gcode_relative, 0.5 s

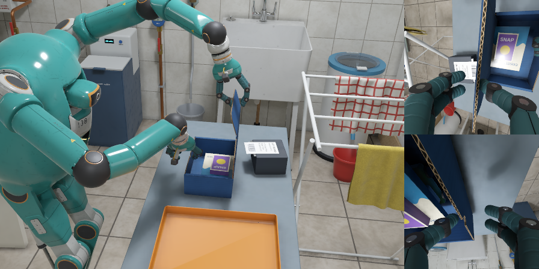R 484 -5 82, 6 57 -82, -99 13 1, 38, tips 0 -28 145, 12 27 146, -12 27 146. L 646 26 281, 35 -1 -94, -94 2 -35, 17, tips 0 18 145, 12 -17 147, -12 -17 146. Base. Camera 652 -1233 902, -8 86 -51, 99 10 2

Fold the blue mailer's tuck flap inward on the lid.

T1 G91 G1 X-39.5 Y-0.1 Z-6.4 A0.0 B0.0 C0.0 S38.3
T2 G91 G1 X-40.4 Y5.3 Z0.2 A0.1 B-4.0 C0.0 S17.1
T2 M100 (thumb) 0.0 1.0 0.5
